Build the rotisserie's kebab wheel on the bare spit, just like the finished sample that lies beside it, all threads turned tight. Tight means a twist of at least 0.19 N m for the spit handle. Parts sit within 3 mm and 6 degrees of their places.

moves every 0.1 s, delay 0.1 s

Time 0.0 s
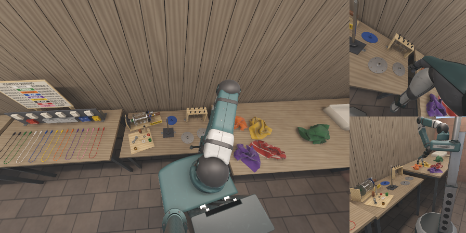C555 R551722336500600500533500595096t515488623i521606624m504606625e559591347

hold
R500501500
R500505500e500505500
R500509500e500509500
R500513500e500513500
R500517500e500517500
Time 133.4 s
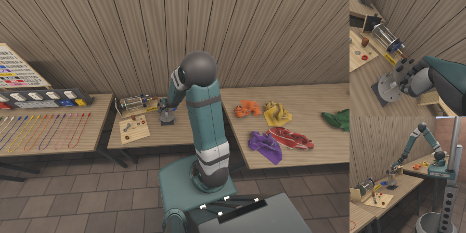C555 R482673387499600504462496593008t515530624i516562625m507545562e514547317

Rt501499500i500502500m500497506
Rt500499501m499500507
hold
Rm500500503
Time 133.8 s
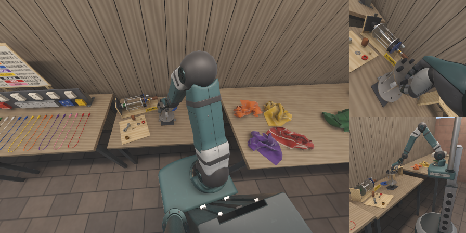C555 R482673387499600504462496593009t515529624i515565625m507542569e514547317

Rt500499500m500500502
R501498500m500500502
R502488500
R505478500500501500500t500499500i499501500m500501502
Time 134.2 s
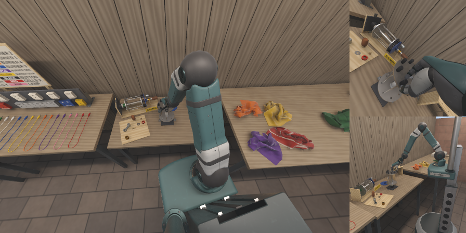C555 R482672387499600504462496593011t515528624i516565625m506543573e514546316

R520476500500505500500
R537482502499509501500
R545491512499512501500
R548499523500513501500
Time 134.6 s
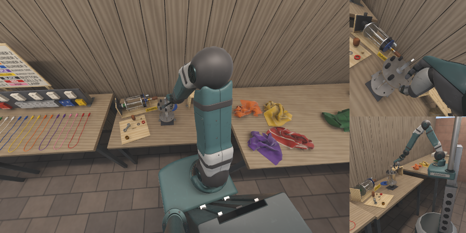C555 R493663388499600504472496596013t515528624i515566625m506544574e519541310

R546503533500513501500
R544504537500512500500
R544505539500511500500
R543506540500510500500
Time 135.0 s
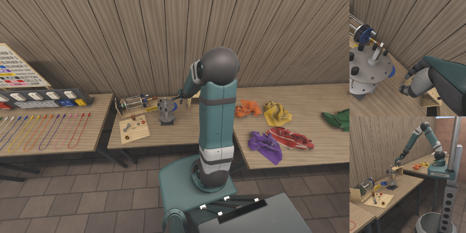C555 R512664402498600503490497599013t515528624i515567625m506544574e526544316

R542506540500510501500
R542505541501510501500
R542505541501509501500
R541506540500508501500
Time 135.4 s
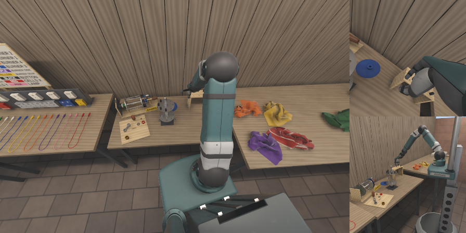C555 R529667420496600503505497600013t515528624i515567625m506544574e532551326

R542507539501508501500
R542507539501508501500
R542509539501507501500
R542511538501507500500
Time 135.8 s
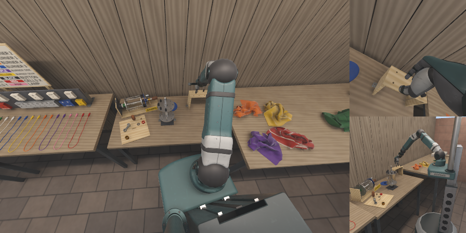C555 R546670437495600503518498598013t515528624i515567625m506544574e539562336

R541514536501507501500
R538518534501506501500
R529523526501504500500
R518526516501503500500
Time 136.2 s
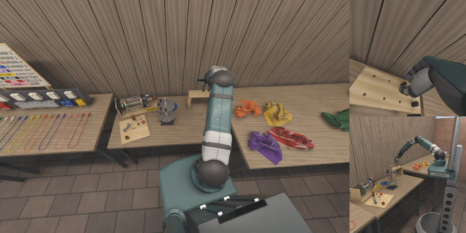C555 R563676452494600504527498596013t515528624i515567625m506544574e546578345

R509523507
R503518502
R501510500
hold
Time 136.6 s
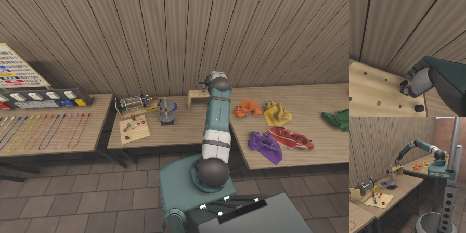C555 R566685455494600504529498596013t515528624i515567625m506544574e549589349

hold
hold
R500500499
R500499497t500505500i500496500
hold
